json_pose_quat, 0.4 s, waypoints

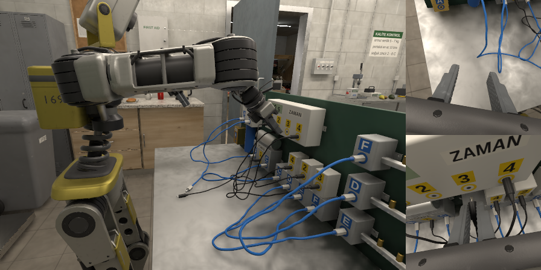R 595 -61 259, 67 0 -74, 0 -100 0, 11. L 338 407 288, 53 -24 -81, -42 -91 0, 44. Base. Camera 197 -696 445, 20 94 -29, 98 -21 1
{"right": {"position": [0.595, -0.061, 0.259], "rotation": [0.000, -0.933, 0.000, -0.360], "gripper": 0.011}, "left": {"position": [0.338, 0.407, 0.288], "rotation": [0.066, 0.930, -0.203, 0.298], "gripper": 0.044}, "base": [0.000, 0.000, 0.000]}

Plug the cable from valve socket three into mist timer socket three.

{"right": {"position": [0.599, -0.061, 0.257], "rotation": [0.001, -0.933, -0.001, -0.361], "gripper": 0.000}}
